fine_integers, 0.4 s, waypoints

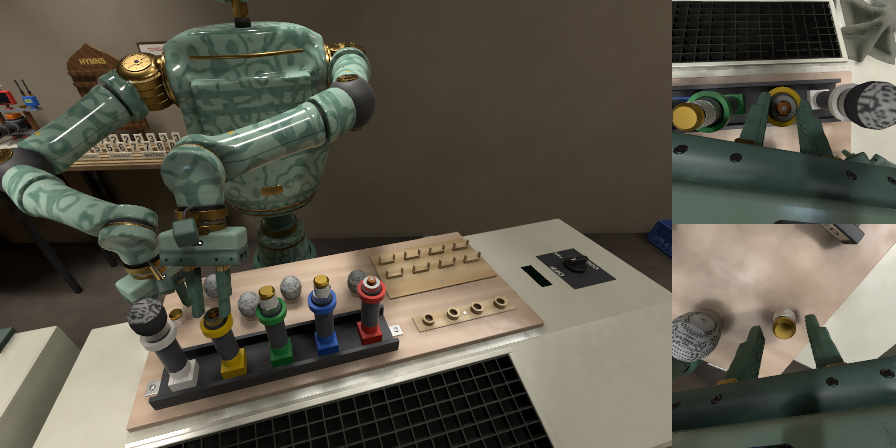R 428 -234 31, -1 0 -100, 71 -71 -1, 45. L 567 -110 165, 42 -11 -90, -26 -97 0, 30. Base. Camera 902 18 523, -80 17 -58, 23 97 -4
42760,-23365,3106,-28975,-12036,101,4550,56741,-10955,16481,29851,-3878,6813,2958,0,0,0

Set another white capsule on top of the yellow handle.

42766,-23397,1593,-28987,-12031,73,4550,56773,-10975,16569,29857,-3878,6821,2958,0,-1,1
